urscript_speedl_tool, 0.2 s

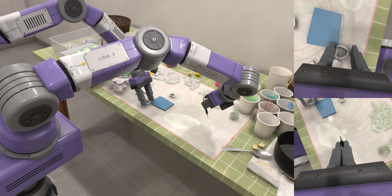R 255 510 703, -24 80 56, 85 -11 52, 7. L 35 608 846, 36 88 -30, -64 -1 -77, 42. Camera 629, 3 57 82, 100 -5 0

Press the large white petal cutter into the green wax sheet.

speedl(in_tool([0.000, 0.000, 0.000, 0.00, 0.00, 0.00]), a=5) # right
rq_move(255) # right
speedl(in_tool([-0.004, -0.002, -0.001, 0.00, 0.00, 0.00]), a=5) # left
rq_move(251) # left
